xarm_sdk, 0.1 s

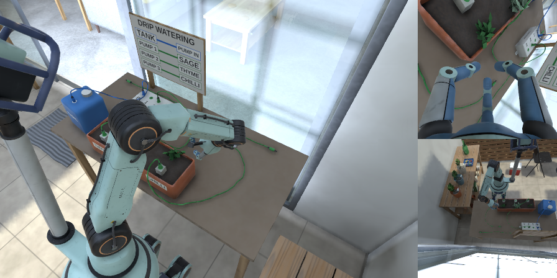R 404 -21 985, 5 63 -78, 89 33 32, 31, tips 0 -23 147, 20 12 147, -20 12 147. Base. Camera -136 -432 1855, 53 35 -77, 55 -83 0
arm.set_servo_cartesian([404.0, -21.1, 985.0, 157.3, -32.8, 122.9])
arm.set_gripper_position(183)
arm.move_thumb(0.0, -22.8, 146.9)
arm.move_index(20.4, 11.8, 146.9)
arm.move_middle(-20.2, 11.9, 146.7)
base.move(0.0, 0.0, 0.0)

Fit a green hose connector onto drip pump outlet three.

arm.set_servo_cartesian([428.1, -24.3, 980.2, 166.5, -38.2, 107.1])
arm.set_gripper_position(185)
arm.move_thumb(0.0, -23.6, 146.9)
arm.move_index(20.1, 11.8, 147.2)
arm.move_middle(-20.2, 12.3, 146.4)
base.move(0.0, -0.1, 0.0)
